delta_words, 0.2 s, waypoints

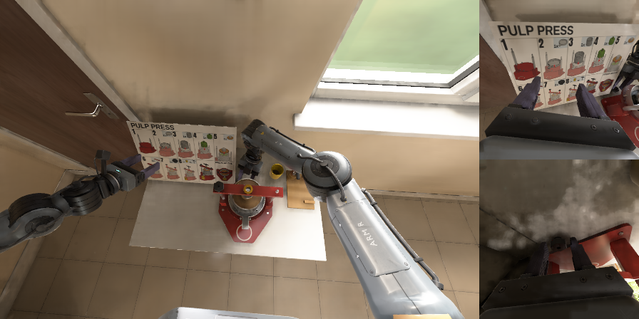R 27 770 239, -20 88 -42, 90 0 -44, 43. L -330 561 238, 32 61 72, 91 0 -40, 70. Base. Head 4 66. Camera 800, 0 91 41, 100 0 0

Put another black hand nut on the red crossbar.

R left 3 down 9 near 6 tipaway 0 L right 0 tipaway 0 B500500500
